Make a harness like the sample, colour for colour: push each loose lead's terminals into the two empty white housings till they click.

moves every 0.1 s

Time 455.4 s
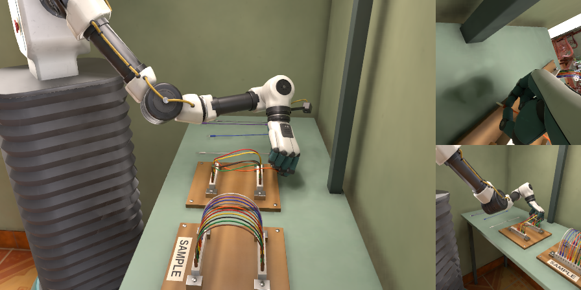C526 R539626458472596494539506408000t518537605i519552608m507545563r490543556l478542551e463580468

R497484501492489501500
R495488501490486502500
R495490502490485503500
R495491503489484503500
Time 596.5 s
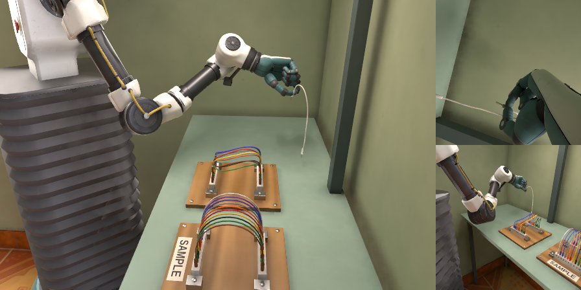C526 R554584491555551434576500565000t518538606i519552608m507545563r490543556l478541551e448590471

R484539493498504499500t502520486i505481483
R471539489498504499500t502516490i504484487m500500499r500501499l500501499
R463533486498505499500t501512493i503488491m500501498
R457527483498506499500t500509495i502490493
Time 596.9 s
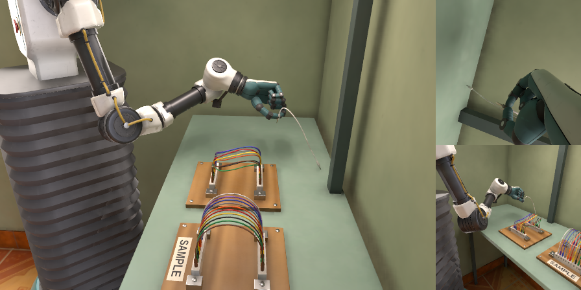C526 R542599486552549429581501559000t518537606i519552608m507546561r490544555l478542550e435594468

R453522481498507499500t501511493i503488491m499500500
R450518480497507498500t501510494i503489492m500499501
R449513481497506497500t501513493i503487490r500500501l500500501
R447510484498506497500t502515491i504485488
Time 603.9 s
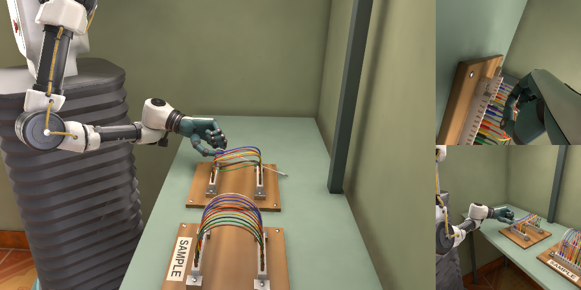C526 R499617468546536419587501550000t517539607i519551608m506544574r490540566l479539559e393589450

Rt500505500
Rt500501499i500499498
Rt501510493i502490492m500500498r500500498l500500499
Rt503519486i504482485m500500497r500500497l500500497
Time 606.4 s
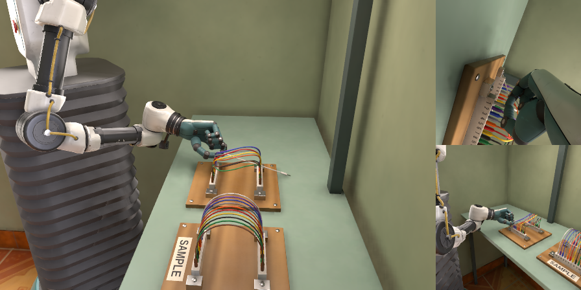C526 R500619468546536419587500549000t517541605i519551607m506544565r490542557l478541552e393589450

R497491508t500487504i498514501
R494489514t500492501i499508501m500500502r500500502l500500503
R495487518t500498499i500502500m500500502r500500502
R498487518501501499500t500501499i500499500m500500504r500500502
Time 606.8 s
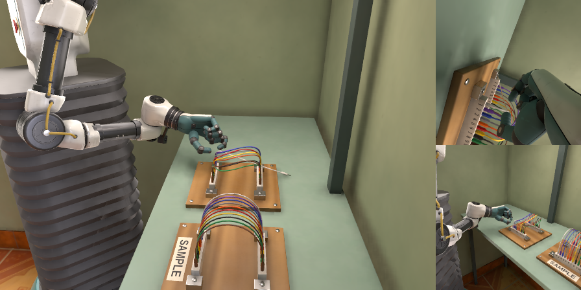C526 R498615472546536419587500549009t517530607i518565607m506544571r490540564l479539559e390591456

R508490514503504499500r500500502
R517495510504508499500r500500502
R526499505505512499500
R531502502506515499500
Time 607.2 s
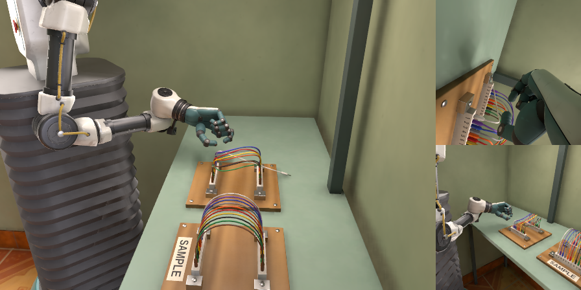C526 R503613476538539416592496540008t517530607i518564608m506543574r490540566l479539559e397595464

R534504500506516500500
R534506500506516500500
R533506499506516501500
R532505498506517502500
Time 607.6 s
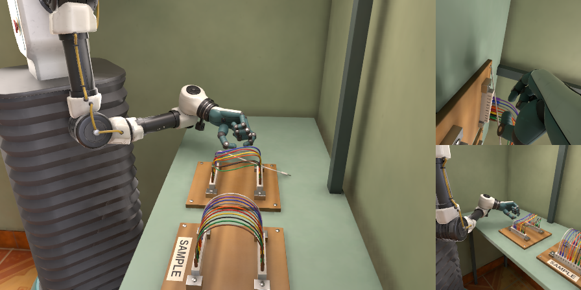C526 R517616475518547414598494517008t517530607i518564608m506543574r490540566l479539559e417598472

R530503497505517502500
R528502497505517502500
R525499496505517503500
R522496496505516503500
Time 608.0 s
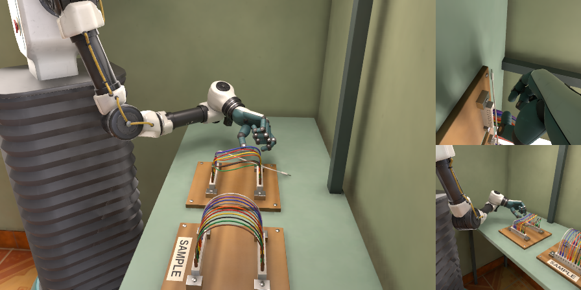C526 R528618473495553416600497492008t517530607i518564608m506543574r490540566l479539559e436595480

R518494497504514502500
R512494498503511501500
R505495499
hold
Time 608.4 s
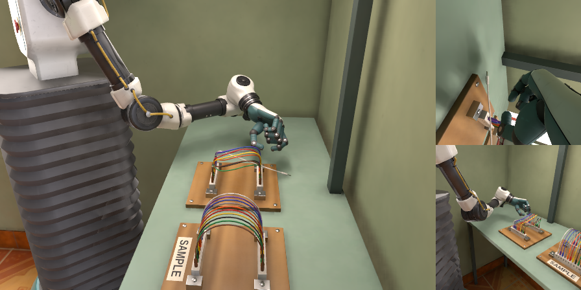C526 R533616472481557420597500476008t517530607i518564608m506543574r490540566l479539559e447591484

R499498500500500500500
hold
hold
R499499498504502497500
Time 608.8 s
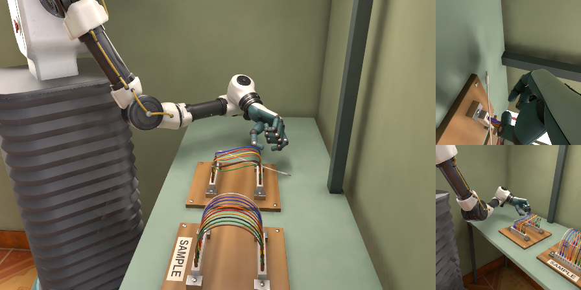C526 R533616472480557420597500476008t517530607i518564608m506543574r490540566l479539559e447591484

R499499495507505493500
R498499492510508490500
R498500492512509489500
R499499492513510488500
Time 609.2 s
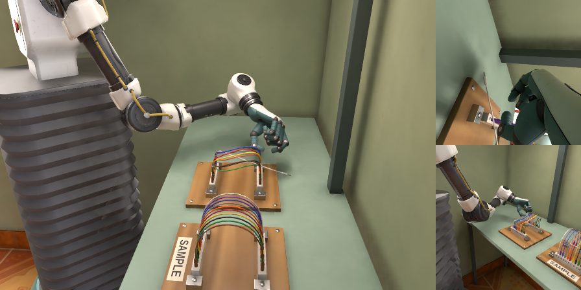C526 R533617470481569430594492467008t517530607i518564608m506543574r490540566l479539559e446591480

R499498493512510488500
R499497494512510489500
R499497494512510489500
R499496495513510489500
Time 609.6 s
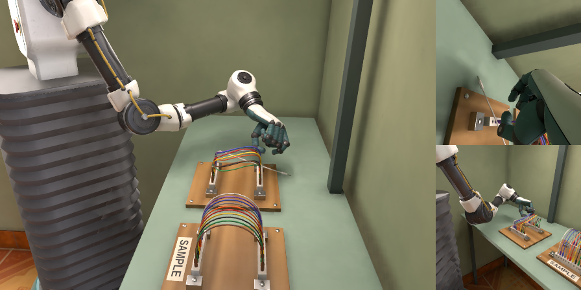C526 R533618468485583446586485452008t517530607i518564608m506543574r490540566l479539559e446591473

R498496496513511489500
R498495497513511489500
R498495497512511489500
R499494498512511490500
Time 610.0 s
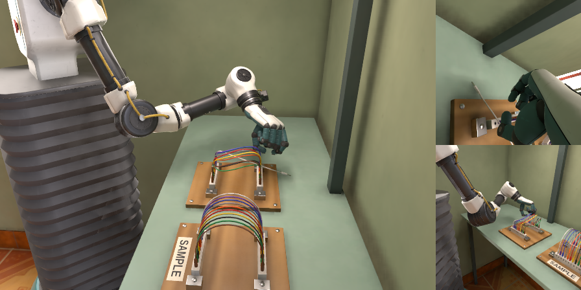C526 R533617467492593464575482436008t517530607i518564608m506543574r490540566l479539559e446590467

R499494498513511490500
R498493499513511490500
R498493500513511490500
R497492501513511491500
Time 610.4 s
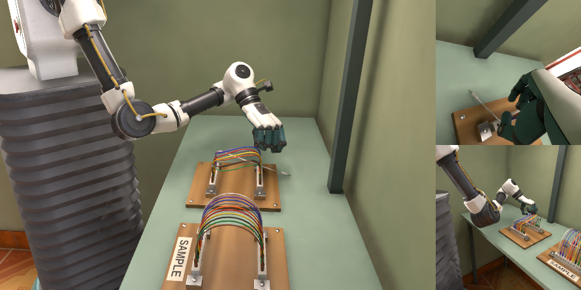C526 R533615467501598483561485422008t517530607i518564608m506543574r490540566l479539559e446588460

R496492502513511492500
R496491502513512492500
R495491503513512493500
R496492503511510494500
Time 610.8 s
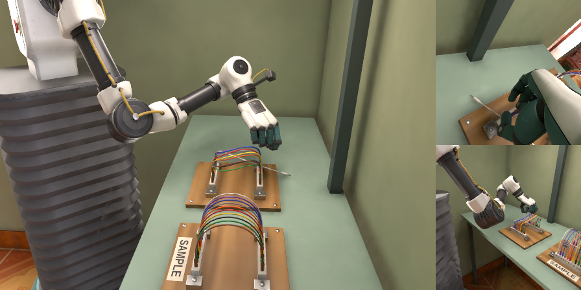C526 R532612468512599500547495412008t517530607i518564608m506543574r490540566l479539559e445586453

R496494503508508496500
R497496502505504498500
hold
R499498501500500500500
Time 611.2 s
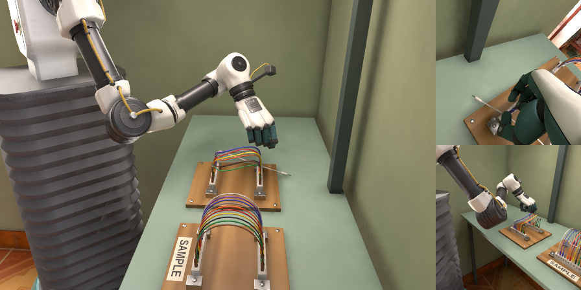C526 R531611469516599507540500408008t517530607i518564608m506543574r490540566l479539559e445584450

hold
hold
R511504496498503504500
R522510492497505508500
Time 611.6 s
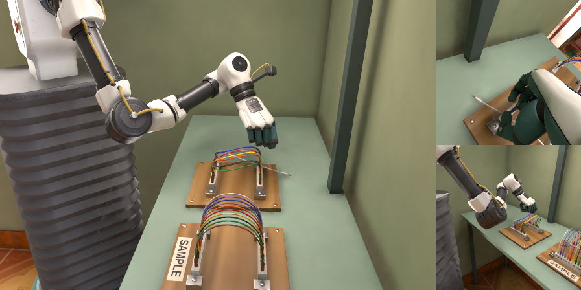C526 R532612469514599506539500408008t517530607i518564608m506543574r490540566l479539559e447584452

R529515492496506511500
R528517494496506514500
R524516499497505515500
R518514503498503515500
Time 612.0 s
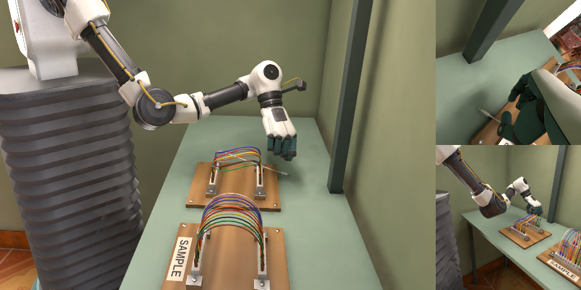C526 R543619466495600501531503405008t517530607i518564608m506543574r490540566l479539559e460582467

R510514506499501513500
R504516506499500510500
R499517504500500506500
R497518503
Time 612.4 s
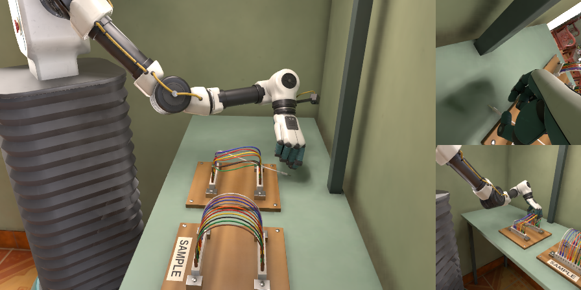C526 R546626468480598500529506405008t517530607i518564608m506543574r490540566l479539559e468577478

R495516501500500500500
R495514501
R496510500
R497506500
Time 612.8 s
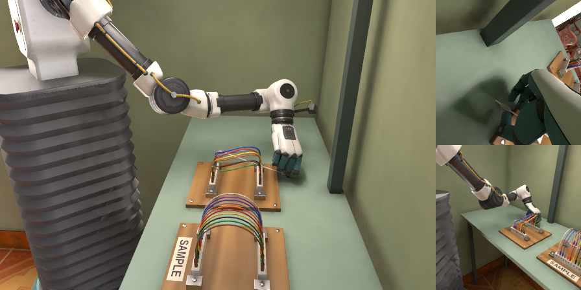C526 R544633468479598500529506405008t517530607i518564608m506543574r490540566l479539559e467579479

R498502500
hold
hold
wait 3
R498497500
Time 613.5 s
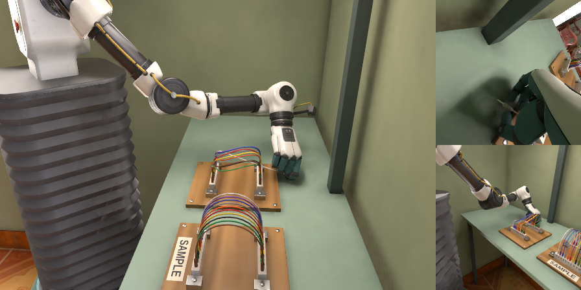C526 R544634468480598500529506405008t517530607i518564608m506543574r490540566l479539559e466579479

hold
R498497499
hold
R498498500
hold
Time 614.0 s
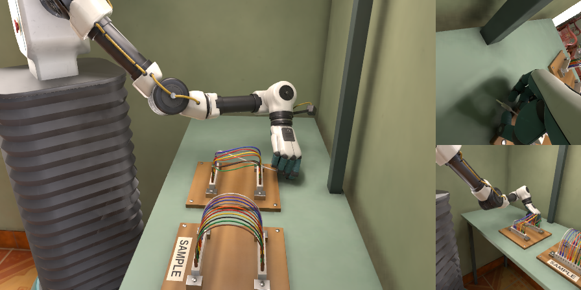C526 R544633468480598500529506405008t517530607i518564608m506543574r490540566l479539559e466579479

Rt500504500i500495500
hold
Rt500504500i500495500
Ri500495500
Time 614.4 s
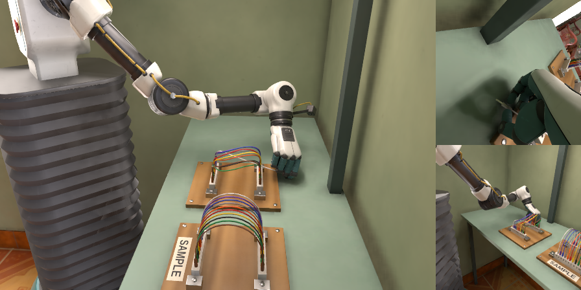C526 R544633468480598500529506405001t517534607i518559608m506543574r490540566l479539559e466579479

Rt500502500i501495500
Rt500497500i501495500
Ri501495500
Rt501504497i501496497m500500499r500500499
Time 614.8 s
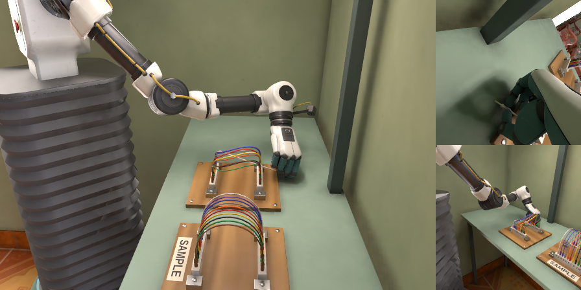C526 R544633468479598500529506405000t517533607i519552608m506543574r490540566l479539559e466579479

Rt502516492i502488491m500500497r500500497l500500498
Rt500504500i500499500m499500500r500499500l500500501
Rt501505497i501494497m499500500r499500500l501500500
Rt502514491i503486490m500500498r500501498l500500498
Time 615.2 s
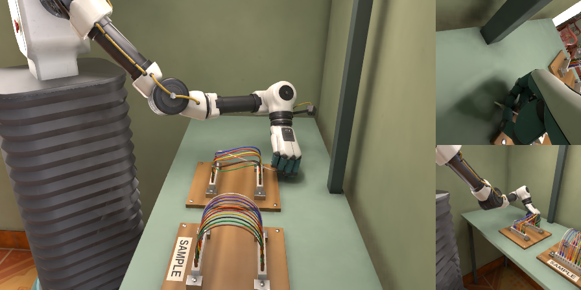C526 R544633468479598500529506405000t518536606i520552607m506543573r490540565l479539559e466579479

Rt503521484i504479482r500500497l501500497
Rt503521485m501500497r500500497
Rt503523484i505478482m500500497r500500497l501501498
Rm500500497l500500498
